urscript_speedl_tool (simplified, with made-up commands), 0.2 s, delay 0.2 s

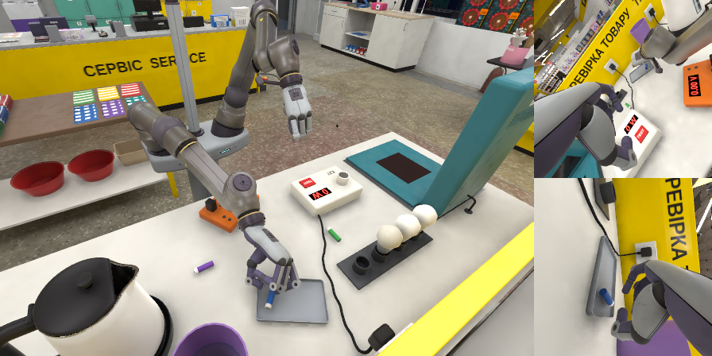R 13 562 266, -18 69 -70, 88 -20 -43, 8, tips 17 29 114, 25 71 115, 6 35 95, -11 30 84. L 97 404 667, 17 99 -4, -19 7 98, 23, tips 17 -19 119, 26 -80 115, 6 -37 99, -11 -31 88. Camera 600, 2 64 77, 100 -2 0

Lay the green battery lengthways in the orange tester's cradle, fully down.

right: speedl(in_tool([-0.051, -0.153, -0.096, 0.13, 0.59, -0.11]), a=5)
right: rq_move(239)
right: set_thumb([0.000, 0.000, 0.000])
right: set_index([0.000, 0.000, 0.000])
right: set_middle([0.000, 0.005, 0.007])
right: set_ring([0.000, 0.000, 0.000])
left: speedl(in_tool([-0.032, -0.150, 0.166, 0.15, -0.18, 0.34]), a=5)
left: rq_move(219)
left: set_thumb([0.000, -0.018, -0.005])
left: set_index([0.000, 0.016, -0.005])
left: set_middle([0.000, 0.003, -0.008])
left: set_ring([0.001, 0.000, -0.013])
